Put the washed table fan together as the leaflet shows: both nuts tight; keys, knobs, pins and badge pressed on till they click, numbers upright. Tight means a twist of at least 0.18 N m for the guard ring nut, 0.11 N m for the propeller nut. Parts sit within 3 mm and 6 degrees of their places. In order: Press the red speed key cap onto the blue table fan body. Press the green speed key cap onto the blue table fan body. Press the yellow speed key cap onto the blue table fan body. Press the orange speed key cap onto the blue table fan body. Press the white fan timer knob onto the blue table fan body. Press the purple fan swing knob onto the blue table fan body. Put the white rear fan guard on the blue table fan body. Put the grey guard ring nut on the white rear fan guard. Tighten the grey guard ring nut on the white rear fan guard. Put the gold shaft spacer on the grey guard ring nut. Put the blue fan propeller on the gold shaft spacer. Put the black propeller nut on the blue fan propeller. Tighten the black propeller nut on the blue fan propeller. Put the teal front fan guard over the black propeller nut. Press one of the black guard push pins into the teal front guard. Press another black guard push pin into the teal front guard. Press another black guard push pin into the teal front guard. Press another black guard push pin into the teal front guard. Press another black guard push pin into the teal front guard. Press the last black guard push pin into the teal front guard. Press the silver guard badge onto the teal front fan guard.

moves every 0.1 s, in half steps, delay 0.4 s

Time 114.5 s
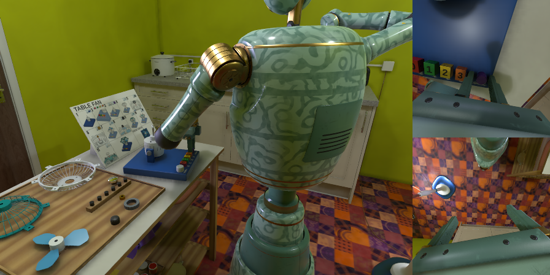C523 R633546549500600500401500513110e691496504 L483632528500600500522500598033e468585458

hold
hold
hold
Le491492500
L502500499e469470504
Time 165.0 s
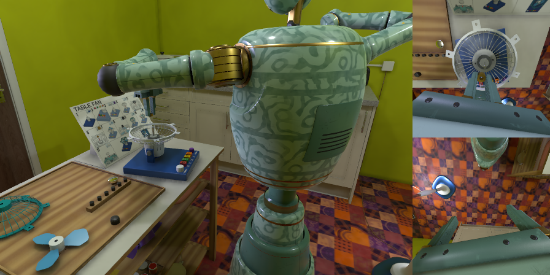C523 R633546549500600500401500513110e691496504 L442584514500600500561500579018e434535443

hold
L500520500
L500538500
L500540500
L500532500
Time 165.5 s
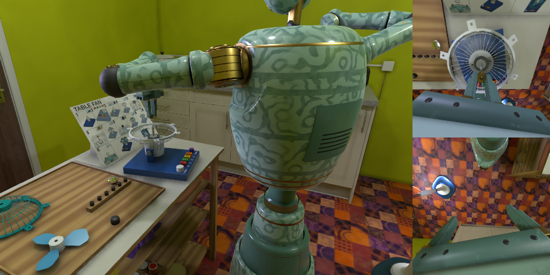C523 R633546549500600500401500513110e691496504 L442586515500600500561500579018e434535443

L500524500
L501516497
L499508498
L500502500
hold
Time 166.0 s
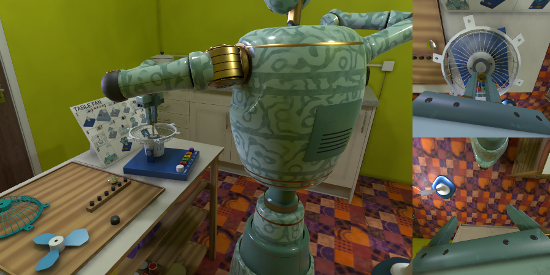C523 R633546549500600500401500513110e691496504 L442595515500600500561500579018e435539443

hold
L500530500
L500560500
L500558500
L500534500
L500514500
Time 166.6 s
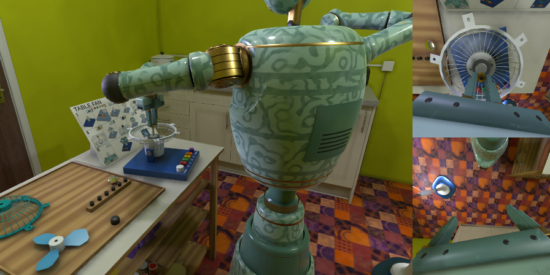C523 R633546549500600500401500513110e691496504 L442596515500600500561500579018e435541443

hold
hold
hold
L501502497500500500513
hold
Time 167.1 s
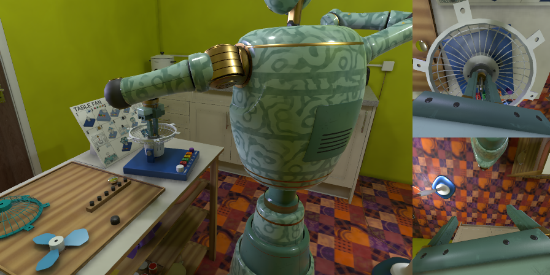C523 R633546548500600501401500513110e691496504 L442606515500600500561500579018e436544443

hold
hold
L500486500
L500466500
L499438498
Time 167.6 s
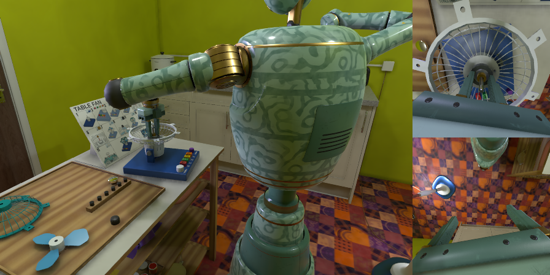C523 R633546549500600500401500513110e691496504 L442607515500600500561500579031e436544443

L497410495
L490418471500492500519
L476452434499478498500
L467488407499470498500
L463510395499468498500
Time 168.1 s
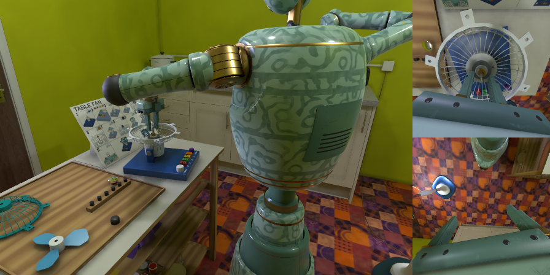C523 R633546549500600500401500513110e691496504 L442597514500600500561500579031e435541443

L462518394497468499500
L463518395497468499500
L464518397500468500500
L463518395500468500500
L462518394498468501500
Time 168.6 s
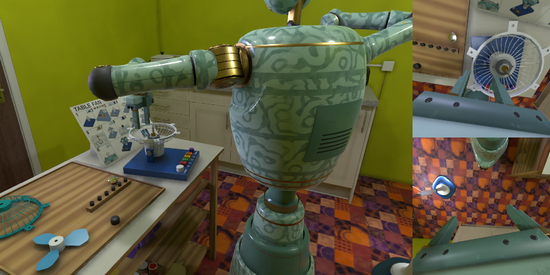C523 R633546548500600500401500513110e691496504 L435590494500600501542499591050e434533425

L462518396497468499500
L462520398499470498500e535466440
L462522398500470500500e536470446
L464524397500468500500e536474451
L464528397500468500500
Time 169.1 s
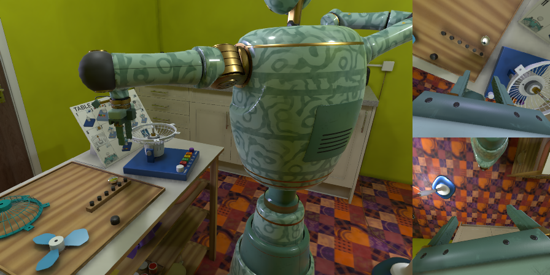C523 R633546548500600500401500513110e691496504 L425595467500600500514500599050e440522401

L463530400500468500500
L463532400498468501500
L464532402498468501500
L463532400498468501500
L465532399500470500500
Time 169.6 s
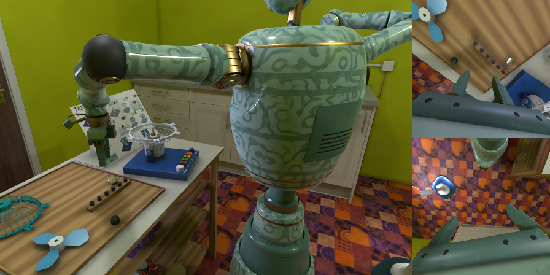C523 R633546548500600500401500513110e691496504 L414603437501600501482500598050e451513386

L465532399500470500500e508512489
L463532400498468501500
L462532401498468501500
L466538410498472501500
L474548426499476503500
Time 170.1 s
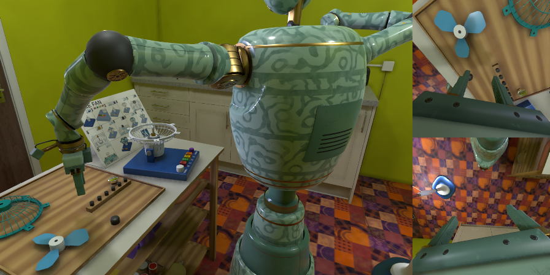C523 R633546549500600500401500513110e691496504 L404612410501600500454500589050e454513382

L482546451499484503500
L491534478
L498520496
L500508500
L500502500500500500500
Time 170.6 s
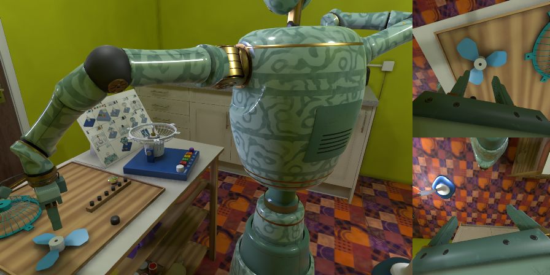C523 R633546548500600500401500513110e691496504 L397623388500600500435500576050e451520385

hold
L501500502
hold
L502502499
L503522501
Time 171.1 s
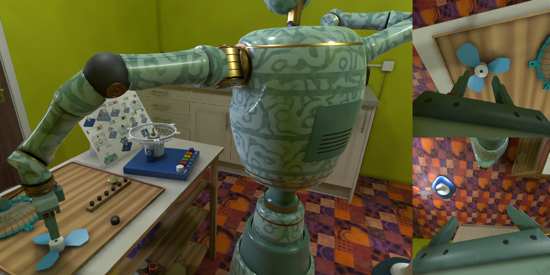C523 R633546549500600500401500513110e691496504 L396626388500600500434500575050e450522386

L502542504500498500500
L501548502
L500540500
L500522500
hold
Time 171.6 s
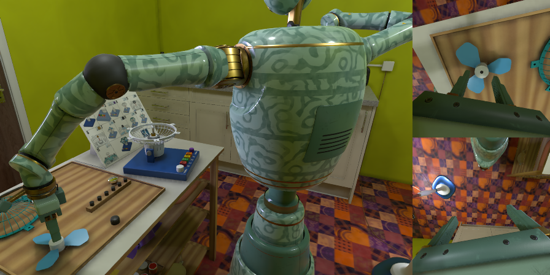C523 R633546548500600500401500513110e691496504 L397630388500600500434500575050e448524388

hold
L499498498500500500460
L500500500500500500460
L500500500500500500461
hold
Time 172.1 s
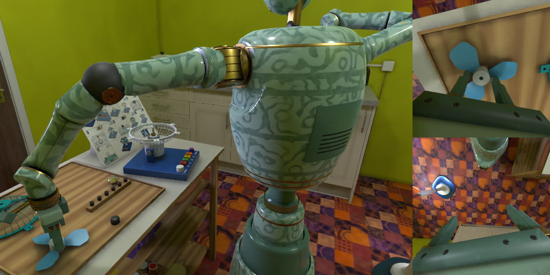C523 R633546549500600500401500513110e691496504 L397636389500600500434500575050e445527392

hold
hold
L503478501
L502452504
L505428515500498500500
L513418536500494500500
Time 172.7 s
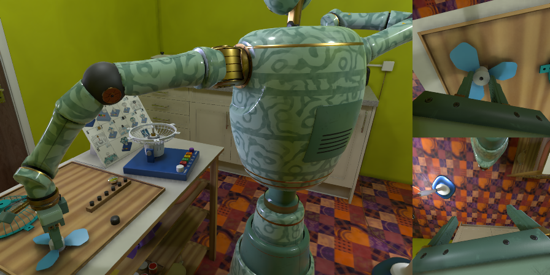C523 R633546549500600500401500513110e691496504 L397636388500600500434500575035e445527392

L523430564500488500500
L531448589501486497500
L535460601501484497500
L537462600501482497500
L539462601502482499500
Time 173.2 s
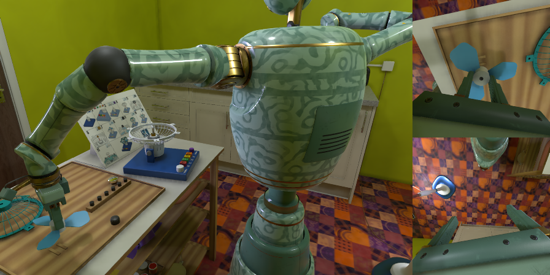C523 R633546548500600501401500513110e691496504 L398620393499600500431500573035e451519384

L539462601502484499500e496490506
L537462600501484497500e490500512
L537462600499482498500e486504516
L537462600499482498500
L536460598502484499500
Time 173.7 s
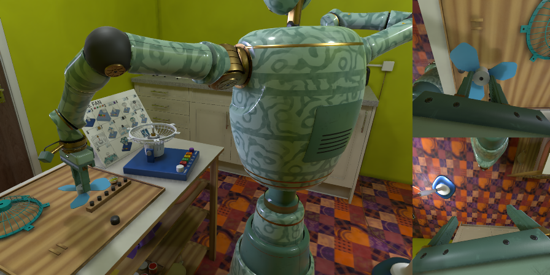C523 R633546548500600500401500513110e691496504 L408609419499600500421500561035e453510384

L536462598502484499500
L536462598500482500500
L537462600500482500500
L536462598500482500500
L536462598500484500500
